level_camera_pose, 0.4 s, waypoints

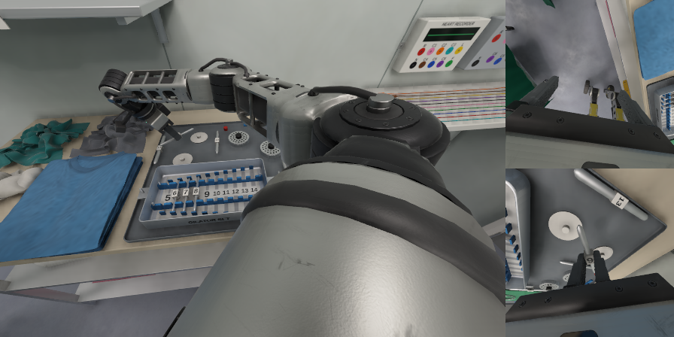R -267 378 497, 28 91 30, -72 -1 69, 15. L -518 209 -73, 0 100 0, 50 0 87, 110. Base. Head -60 48. Camera 465, 0 74 67, 100 0 0
R433595374528591530428499569015 L370552232500600500550500587110 B500500500 E500500

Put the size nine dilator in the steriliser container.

R444595359541591503491500600013
